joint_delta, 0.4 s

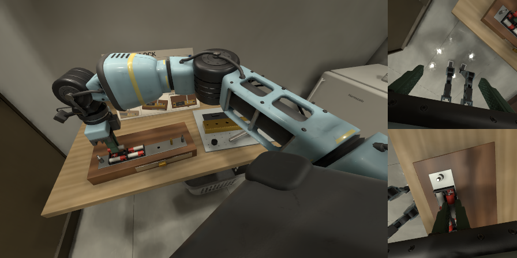R joints 129 12 -99 71 -80 86 -11, 592 -48 92, 0 0 -100, 93 -36 0, 13. L joints 153 39 -88 113 -58 100 -103, 404 154 283, 0 0 -100, 0 -100 0, 110. Torso joints 344. Base. Head -40 43. Camera 198 -54 449, 55 -47 -69, -65 -76 0

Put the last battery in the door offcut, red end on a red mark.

R491499497498494493501487 B500500500
